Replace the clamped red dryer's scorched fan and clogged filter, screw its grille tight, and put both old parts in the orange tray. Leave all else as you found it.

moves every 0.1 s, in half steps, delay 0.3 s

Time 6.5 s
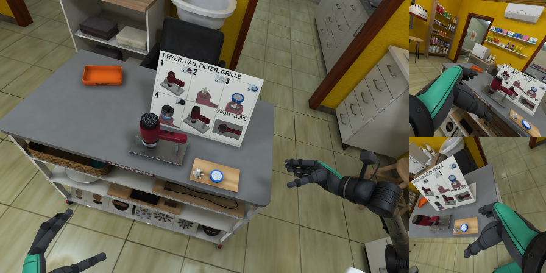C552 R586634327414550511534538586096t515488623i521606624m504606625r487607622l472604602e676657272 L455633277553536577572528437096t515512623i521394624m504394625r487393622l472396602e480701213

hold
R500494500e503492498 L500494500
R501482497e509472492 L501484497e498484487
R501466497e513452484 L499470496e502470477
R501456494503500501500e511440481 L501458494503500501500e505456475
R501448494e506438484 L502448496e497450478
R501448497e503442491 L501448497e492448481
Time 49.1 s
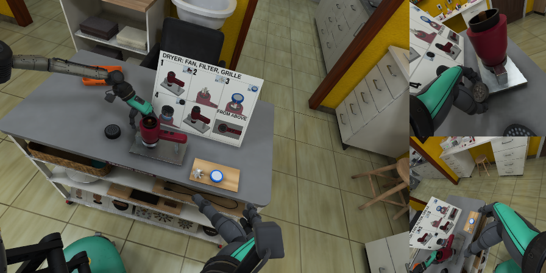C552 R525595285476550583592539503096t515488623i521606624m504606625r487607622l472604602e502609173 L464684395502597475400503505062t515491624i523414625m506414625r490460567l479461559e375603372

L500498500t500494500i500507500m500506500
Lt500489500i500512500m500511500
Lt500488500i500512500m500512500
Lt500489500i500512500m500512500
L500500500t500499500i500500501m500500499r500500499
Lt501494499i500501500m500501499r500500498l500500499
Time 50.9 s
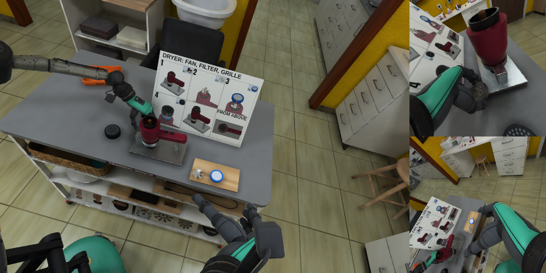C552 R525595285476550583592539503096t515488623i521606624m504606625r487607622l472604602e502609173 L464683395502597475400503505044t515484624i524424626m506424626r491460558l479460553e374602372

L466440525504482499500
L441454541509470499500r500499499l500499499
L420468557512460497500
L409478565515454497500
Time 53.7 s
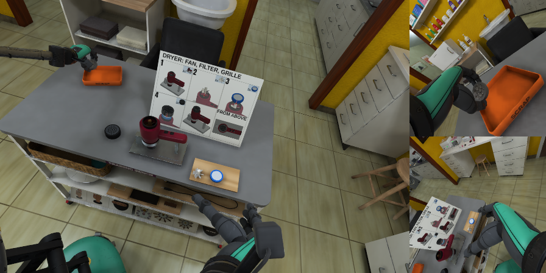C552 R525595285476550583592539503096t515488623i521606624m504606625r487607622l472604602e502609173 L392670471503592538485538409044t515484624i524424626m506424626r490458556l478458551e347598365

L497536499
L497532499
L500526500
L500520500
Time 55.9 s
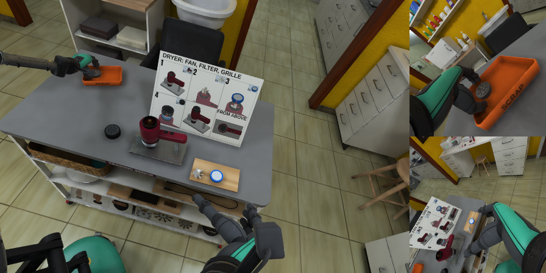C552 R525595284476550583592539503096t515488623i521606624m504606625r487607622l472604602e502609173 L391682471503592538485538409054t515487624i524418626m506418626r490458556l478458551e352601367

L500484500
L501464497t500505500
L511444488500502500500t500498500r500501502l500501502
L524434472498506501500t500495500m500500499r500501503l500501503
L547434447498512501500r500501507l501502506
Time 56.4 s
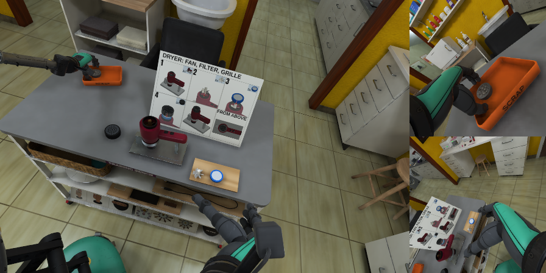C552 R525595285476550583592539503096t515488623i521606624m504606625r487607622l472604602e502609173 L391677470503592538485538409060t515493624i524418626m506418626r490458556l478458551e350600366

L564440426497518499500t500497500l500501503
L573442415496520501500
L574440413497520502500r500500502l500500502
L577440413497522502500r500500502
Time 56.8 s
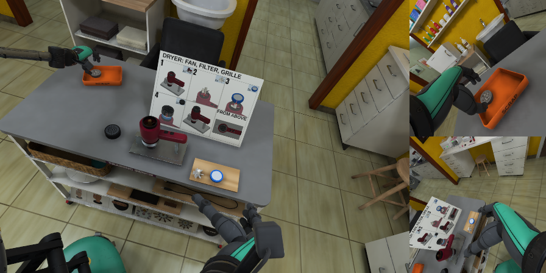C552 R525595285476550583592539503096t515488623i521606624m504606625r487607622l472604602e502609173 L402663458506593536476537410055t515489624i524418626m506418625r490460563l478460556e340596362

L577440413496522501500r500500502e480498487
L576442411496520501500r500500502l500500501e484500491
L577442410496520501500l500500501e495502496
L578440412497520499500
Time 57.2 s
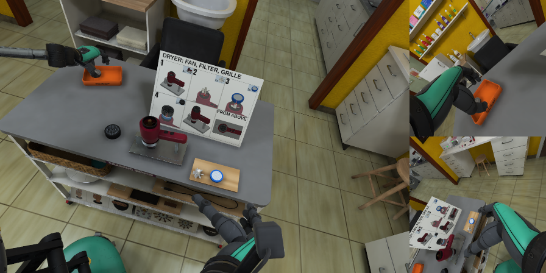C552 R525595285476550583592539503096t515488623i521606624m504606625r487607622l472604602e502609173 L418651440510594533462535414055t515488624i524418626m506418625r490460565l478460558e334594358

L578442412497522502500l501501501
L580448411495522503500l501501501
L582458410492522503500
L584474406487522509500
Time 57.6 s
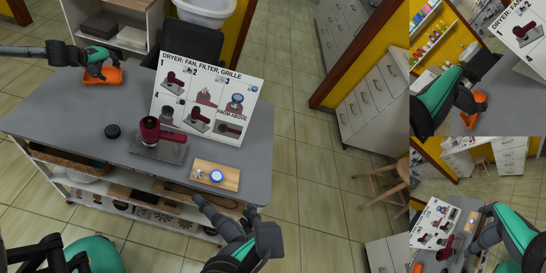C552 R525595285476550583592539503096t515488623i521606624m504606625r487607622l472604602e502609173 L435638421514594530449533420055t515488624i524418626m506418625r490460566l479461559e334594358

L586486405483522514500
L587496407480522513500
L585500408480522513500e579494536
L580500414481520515500e583488531
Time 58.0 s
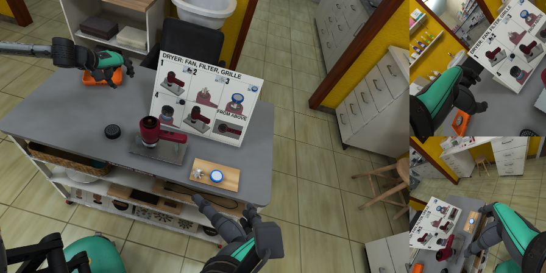C552 R525595285476550583592538503096t515488623i521606624m504606625r487607622l472604602e502609173 L450634403512597521437523426055t515488624i524418626m506418625r490460566l479461559e344593364

L572500421484518513500e583488524
L561502433485516510500e569492517
L548502446488512508500
L531510467493508504500
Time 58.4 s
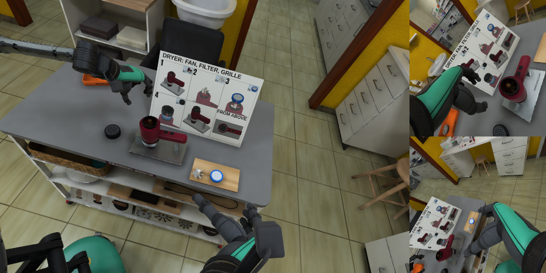C552 R525595285476550583592538503096t515488623i521606624m504606625r487607622l472604602e502609173 L469634382503600505424505435055t515488624i524418626m506418625r490460566l479461559e361591370

L515520483497504502500
L503516493
L499506498
hold
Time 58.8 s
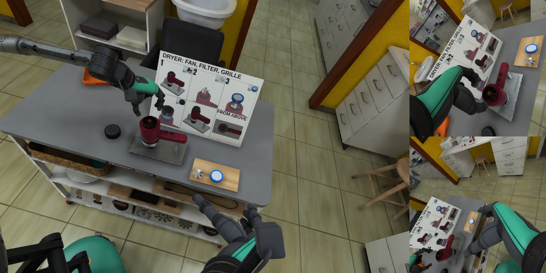C552 R525595285476550583592539503096t515488623i521606624m504606625r487607622l472604602e502609173 L475637376500600500421500439055t515488624i524418626m506418625r490460566l479461559e370591372

hold
L500504500t500497500i500503499m500502500
L500508500t500491500i500508499m500508500
L500510500t500488500i500512500m500512500
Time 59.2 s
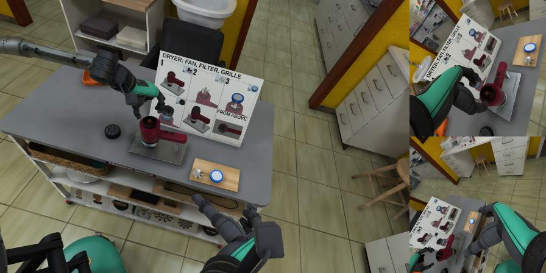C552 R525595285476550583592539503096t515488623i521606624m504606625r487607622l472604602e502609173 L474637376500600500421500439055t515488624i524418626m506418625r490460566l479461559e370591372

L500510500t500489500i500512500m500512500
L500510500t500490500i500512500m500512500
L500510500t500491500i500505500m500510500
L500510500t500492500i499505500m500505500
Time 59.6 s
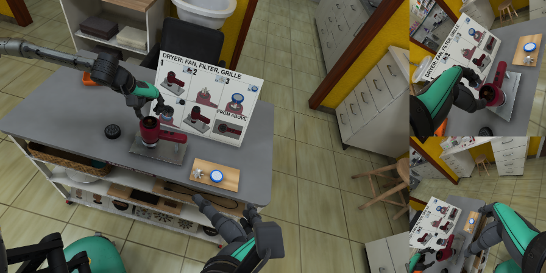C552 R525595285476550583592539503096t515488623i521606624m504606625r487607622l472604602e502609173 L474639376500600500421500439029t515476624i524432625m506431625r490460566l479461559e370592372

L502508499t500497500i499504500m500503500
L501506497i500501500m501500500
L499506498t500497499i500502499m500503499r500500499
L500506500t500499500i500501500m500501500r499500500
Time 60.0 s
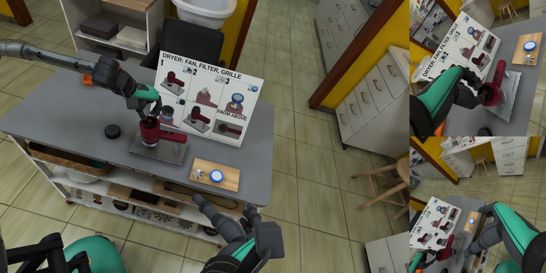C552 R525595285476550583592539503096t515488623i521606624m504606625r487607622l472604602e502609173 L475641376500600500421500439014t515468624i523439625m506439625r490460566l479461559e370593372

L500506500t500497499i500502499m500502499r500500499
L500506500t500491498i499505499m500504499r500500497l500500498
L500506500t500500501i500500501m500499500r501500500l500500501
L500508500t500499500i500500501m500501500r500500501l501500500
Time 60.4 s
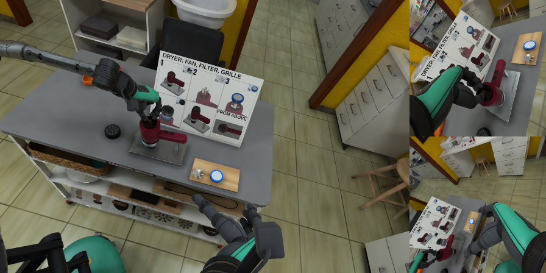C552 R525595285476550583592539503096t515488623i521606624m504606625r487607622l472604602e502609173 L475643375500600500421500439011t515467624i524440625m506440625r490460566l479461559e370593372

L499510498t500505501i501498501m500497501l500500501
L499512498
L500512500i500499500
L500512500
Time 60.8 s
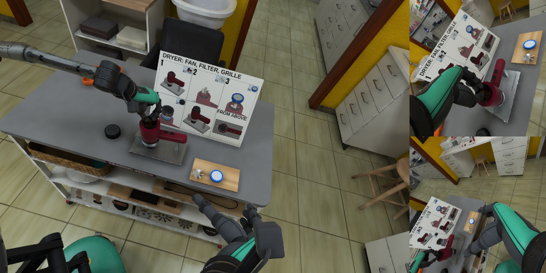C552 R525595285476550583592539503096t515488623i521606624m504606625r487607622l472604602e502609173 L475644375500600500421500439008t515464624i524441625m507441625r490460566l479461559e370594372

L500510500
L500508500
hold
L498504501
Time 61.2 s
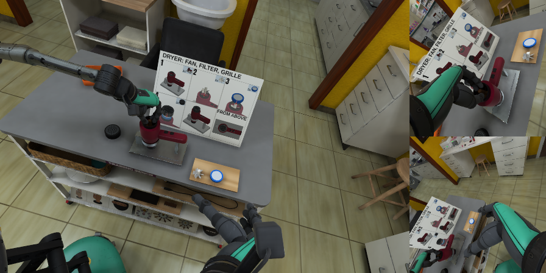C552 R525595285476550583592539503096t515488623i521606624m504606625r487607622l472604602e502609173 L475647375500600500421500439012t515467624i524440625m506440625r490460566l479461560e370594372

hold
Lt499500501m500498501
hold
Lt500498500i500503500m500501501
Lt500494500i500505500m500503501
Li500505500m500504501
L500502500t500499500i500505500m500499500
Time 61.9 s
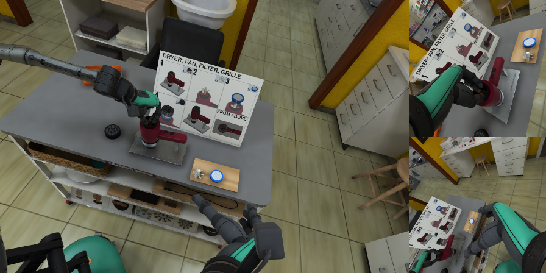C552 R525595284476550583592539503096t515488623i521606624m504606625r487607622l472604602e502609173 L475647375500600500421500439011t515466625i523440625m506441624r490460566l479461560e370594372

Lt500495498i500502499m500501499
Lt501491497i499503498m500503498r500500498l500500498
Lr500500497l501500497
Li499503499m500504499r500500497
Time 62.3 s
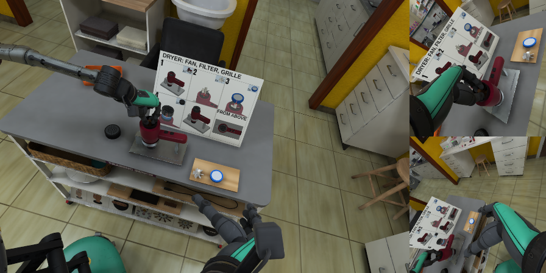C552 R525595285476550583592539503096t515488623i521606624m504606625r487607622l472604602e502609173 L475647375500600500421500439006t515465625i524445626m506443625r490460566l479461560e370594372

Lr500500497l501499497
Li499504499r500500497
hold
L500498500r500500497l500500498
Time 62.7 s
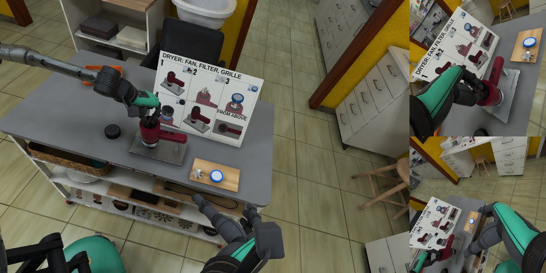C552 R525595285476550583592538503096t515488623i521606624m504606625r487607622l472604602e502609173 L475648375500600500421500439004t515463625i524444625m507443625r490460563l479461557e370594372

L500488500
L500474500
L500454500r499499499l500499499
L498440504
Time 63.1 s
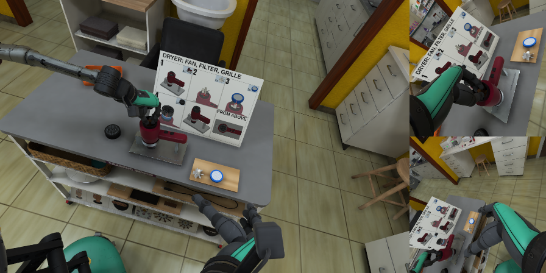C552 R525595285476550583592539503096t515488623i521606624m504606625r487607622l472604602e502609173 L475647375500600500421500439004t515463625i524444625m507443625r490460560l479460554e370594372

L486432519502498496500
L469436540507492493500r500498499
L446458567514486488500
L427484589517480486500
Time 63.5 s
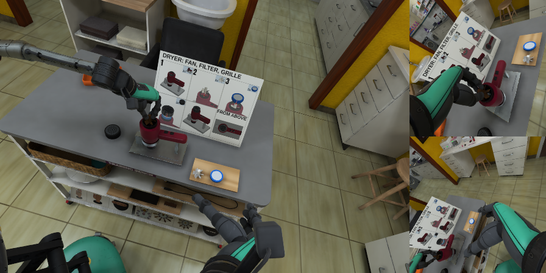C552 R525595285476550583592539503096t515488623i521606624m504606625r487607622l472604602e502609173 L474635377501600501421501439004t515463625i524444625m507443625r490459558l478459553e368592372

L420498601519478485500
L420500601521478484500
L420502601521478484500
L422510600521478484500
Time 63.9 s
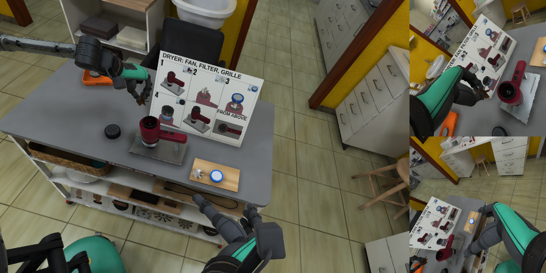C552 R525595285476550583592539503096t515488623i521606624m504606625r487607622l472604602e502609173 L462630392509599511429514431004t515463625i524444625m507443625r490458557l478459553e353593368

L425528597515480490500
L429548595507480496500
L432558593503480498500
L434562592502480499500
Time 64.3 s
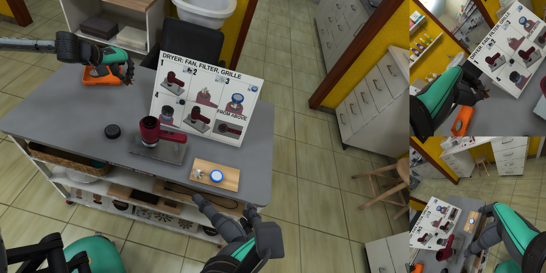C552 R525595285476550583592539503096t515488623i521606624m504606625r487607622l472604602e502609173 L446631414517595527443532424004t515463625i524444625m507443625r490458557l478459553e340593361

L432562593503480501500
L432562593504480499500
L433562590503480498500
L434562589503480498500
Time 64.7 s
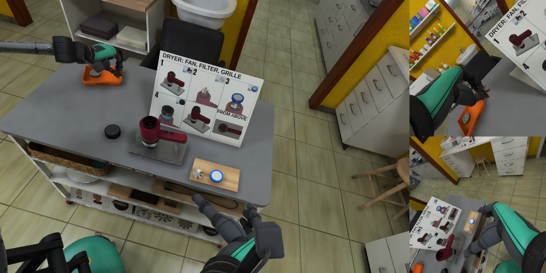C552 R525595285476550583592539503096t515488623i521606624m504606625r487607622l472604602e502609173 L429645436513594532456534417004t515463625i524444625m507443625r490458557l478459553e338593360

L438558584503480498500
L445552577502482499500
L453546567503486501500
L460538555503488501500
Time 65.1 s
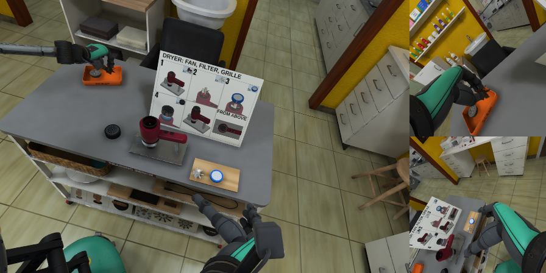C552 R525595285476550583592538503096t515488623i521606624m504606625r487607622l472604602e502609173 L416657453510593535467536413004t515463625i524444625m507443625r490458557l478459553e342595363

L470528542502490499500e529508515
L479520530502492499500e524502511
L492506517
hold
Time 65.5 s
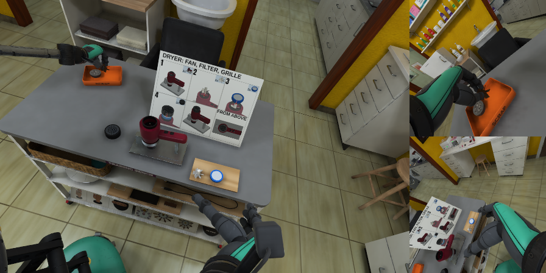C552 R525595285476550583592539503096t515488623i521606624m504606625r487607622l472604602e502609173 L406666467506593536476537410004t515463625i524444625m507443625r490458557l478459553e349598366

L500500500
hold
L500502500
L500518500
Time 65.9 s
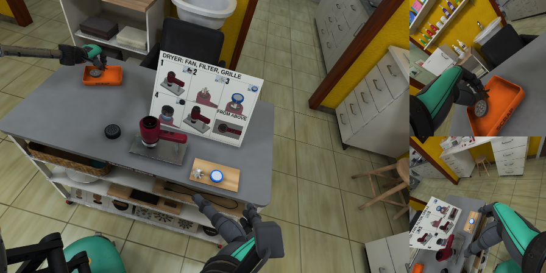C552 R525595285476550583592539503096t515488623i521606624m504606625r487607622l472604602e502609173 L404668470506593537478537410004t515463625i524444625m507443625r490458557l478459553e351598367

L500534500
L500542500
L502542499
L500532500
L500522500
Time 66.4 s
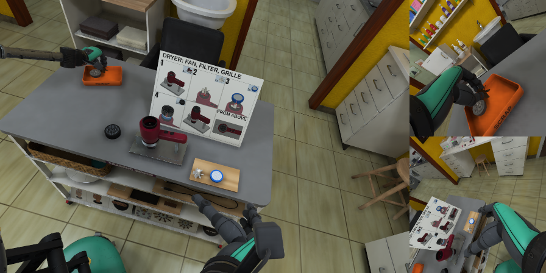C552 R525595285476550583592539503096t515488623i521606624m504606625r487607622l472604602e502609173 L404674470506593537478537410004t515463625i524444625m507443625r490458557l478459553e353600368

L500512500
hold
hold
Lt500494498i500502499
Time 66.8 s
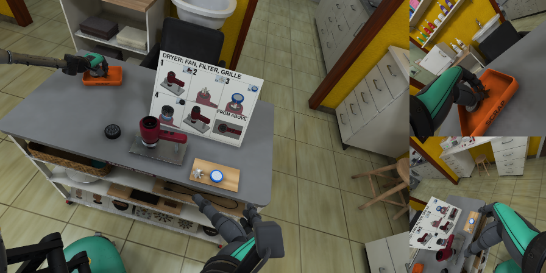C552 R525595285476550583592539503096t515488623i521606624m504606625r487607622l472604602e502609173 L404680470506593537478537410004t515463625i524444625m507443625r490458557l478459553e356602368

Lt500498500i500501500m500501500
Lt500501500i500499500m500499500
Lt500501500m500499500
Lt500502500i500498500m500498500
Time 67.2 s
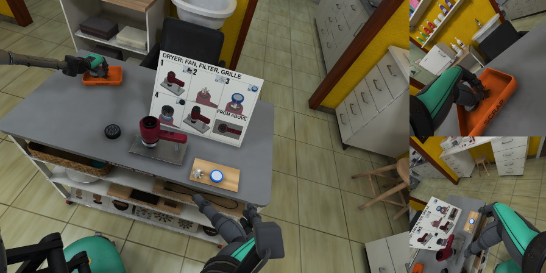C552 R525595285476550583592539503096t515488623i521606624m504606625r487607622l472604602e502609173 L404680470506593537478537410005t515463625i524444626m507443626r490458557l478459553e356602368

Lt500503500i500497500m500497500
Lt500505500i500494500m500494500r500501501l500500501
Lt500507500i500492500m500493500r500500503
Lr500500504l500501502
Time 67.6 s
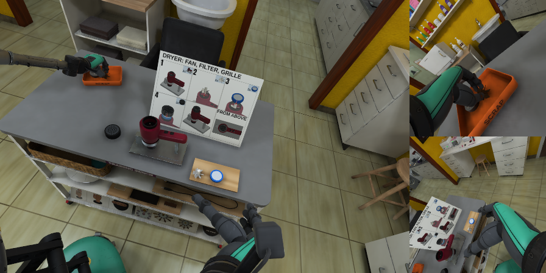C552 R525595285476550583592539503096t515488623i521606624m504606625r487607622l472604602e502609173 L404680470506593537478537410010t515466625i524442626m507441626r490458557l478459553e356602368

Lr500500504l501502503
Lr500500503l501502503
Ll501501503
Lr500500502l500500502
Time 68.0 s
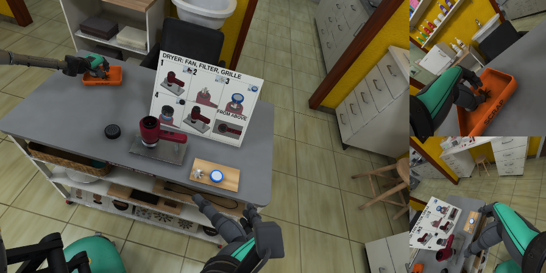C552 R525595285476550583592539503096t515488623i521606624m504606625r487607622l472604602e502609173 L404680470506593537478537410023t515472625i524434626m507434626r490458561l478460554e356602368

L499498498l500500502
L499494498
L500480500r500501501l500500502
L502462499
L505440489r500501501
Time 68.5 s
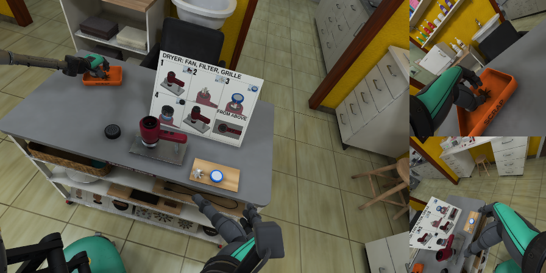C552 R525595285476550583592539503096t515488623i521606624m504606625r487607622l472604602e502609173 L404679470506593537478537410024t515473625i524434626m507434626r490458564l479461559e356602368

L511424476500502500500r500501501
L527424446498508501500
L541434417496514501500
L552438401496516501500
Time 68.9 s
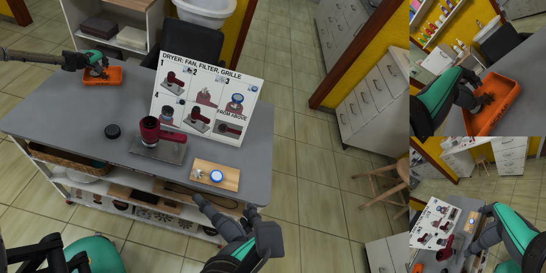C552 R525595285476550583592539503096t515488623i521606624m504606625r487607622l472604602e502609173 L405670468506593537478537410024t515473625i524434626m507434626r490459565l478461560e349598366

L554438397496516501500
L556438396496516501500e463494477
L556438396496516501500e467498479
L554438397496516501500e475500483
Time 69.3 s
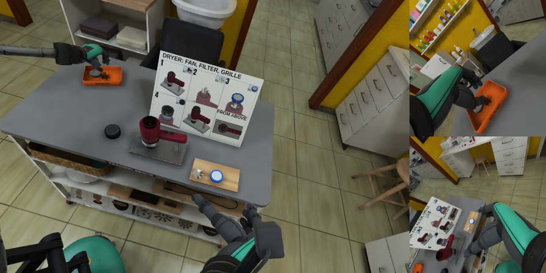C552 R525595285476550583592539503096t515488623i521606624m504606625r487607622l472604602e502609173 L414655451509593535470536412024t515473625i524434626m507434626r490460566l478461560e338594360

L554438397496516501500e483500489
L556442396496516501500
L563446396496516501500
L574460401496516501500
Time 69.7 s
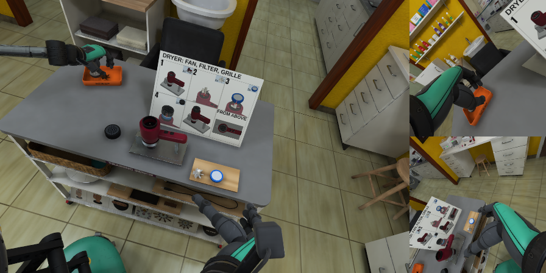C552 R525595285476550583592539503096t515488623i521606624m504606625r487607622l472604602e502609173 L425642429512594532460534415024t515473625i524434626m507434626r490460566l478461560e333594356

L586474405494518499500
L597488412496518498500
L601498417498518497500
L602502418498518497500
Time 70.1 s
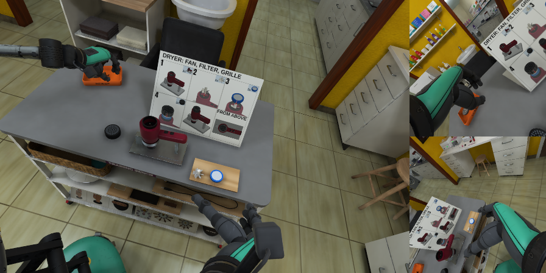C552 R525595284476550583592538503096t515488623i521606624m504606625r487607622l472604602e502609173 L440632408515595528450532419024t515473625i524434626m507434626r490460566l478461560e337593359

L603500420497518495500
L605500419497518495500e591496533
L603502420498518497500e599494526
L603500420498520497500e603494518
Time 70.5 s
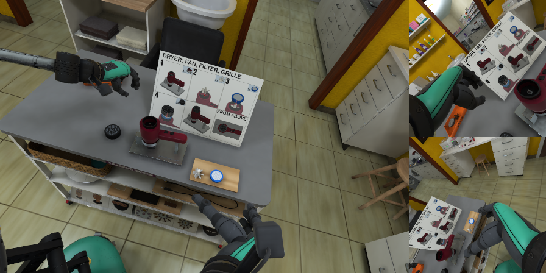C552 R525595285476550583592538503096t515488623i521606624m504606625r487607622l472604602e502609173 L464631388522595523440532427024t515473625i524434626m507434626r490460566l478461560e353594368

L602502418498518497500e601498512
L602500418498518497500e601502505
L603500420499518496500e603502496
L601506421497520495500e602504488
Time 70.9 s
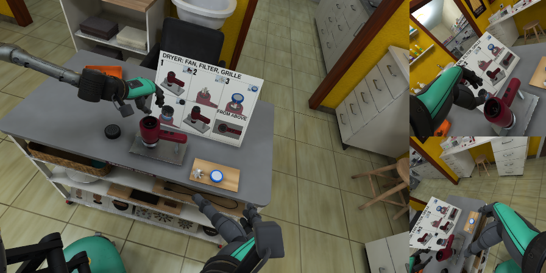C552 R525595285476550583592539503096t515488623i521606624m504606625r487607622l472604602e502609173 L486632370526595518431532435024t515473625i524434626m507434626r490460566l478461560e375593372

L598516423496520498500e599508480
L586548438494516509500e593514474
L571584458492514520500e586522470
L549608480490512525500e569528471
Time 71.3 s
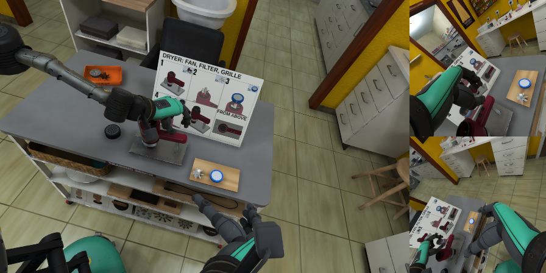C552 R525595285476550583592539503096t515488623i521606624m504606625r487607622l472604602e502609173 L508634353530595512423532444024t515473625i524434626m507434626r490460566l478461560e397593370

L533612495492508527500
L522602500492506524500
L516584502493506522500
L511564502496504515500
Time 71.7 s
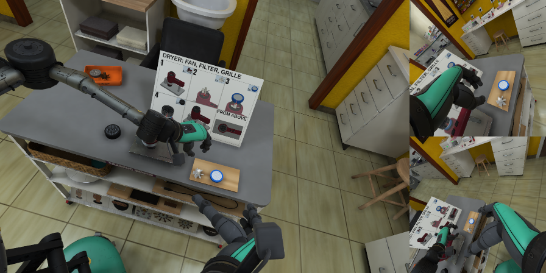C552 R525595285476550583592539503096t515488623i521606624m504606625r487607622l472604602e502609173 L520654347514599505415514450024t515473625i524434626m507434626r490460566l478461560e413599364

L507546500498502511500
L503524501499502506500
hold
hold
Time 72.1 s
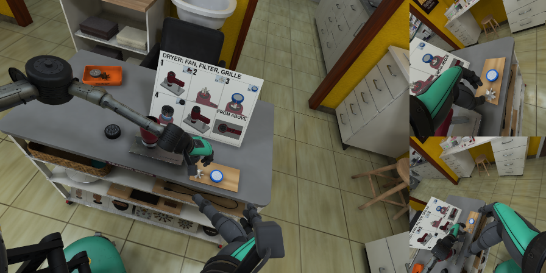C552 R525595285476550583592538503096t515488623i521606624m504606625r487607622l472604602e502609173 L522668347502600501412502452024t515473625i524434626m507434626r490460566l478461560e419604359

hold
hold
hold
L505514504
